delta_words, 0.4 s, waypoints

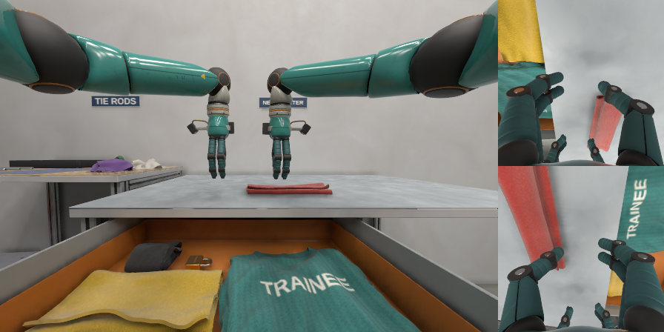R 82 37 472, -1 100 10, 1 10 -100, 51, tips 0 -35 145, 12 33 147, -12 34 146. L -81 35 472, 1 100 9, -1 -9 100, 51, tips 0 35 145, 12 -34 147, -12 -34 147. Base. Head 0 3. Camera 277, 0 5 100, 100 0 0

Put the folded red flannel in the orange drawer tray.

R right 0 close 1t500500500i500500500m500500500 L right 0 open 1t500500500i500500500m500500500 B510435502
